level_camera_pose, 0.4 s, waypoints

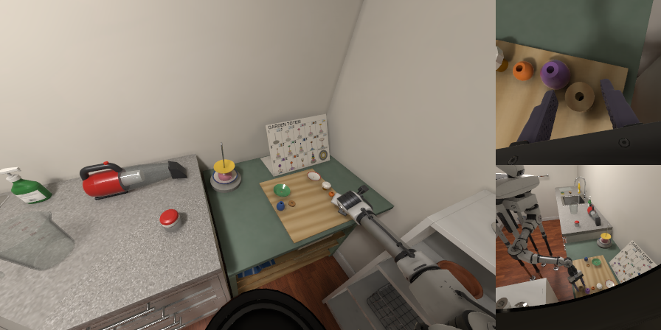R 452 642 460, 43 77 47, 74 0 -68, 52. Base. Head 14 40. Camera 690, 0 65 76, 100 0 0
R613660365543577547574500432052 B500500500 E500500

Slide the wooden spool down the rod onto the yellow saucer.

R613661365543577547574500432000
